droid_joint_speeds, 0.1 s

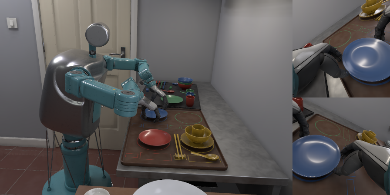R joints 101 38 -93 137 46 -95 124, 469 -102 26, 5 24 -97, 94 -35 -4, 44, tips 15 17 124, 21 77 126, 4 76 125. L joints 98 37 -88 122 50 -71 86, 512 45 26, -8 -25 -97, -99 16 4, 44, tips 14 -17 125, 21 -76 126, 4 -77 125. Torso joints 155. Base. Camera 469 -1244 553, -2 94 -34, 100 4 3

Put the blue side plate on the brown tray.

[0.00, 0.08, 0.00, 0.06, -0.01, 0.01, -0.02, 0.57, 0.010, -0.023, 0.004, -0.006, 0.016, -0.004, 0.000, 0.021, 0.000, 0.01, 0.09, 0.02, 0.02, 0.04, 0.04, -0.07, 0.56, 0.011, 0.018, -0.010, 0.008, -0.023, -0.009, 0.000, -0.028, 0.000, 0.000, 0.000, 0.000, 0.00]
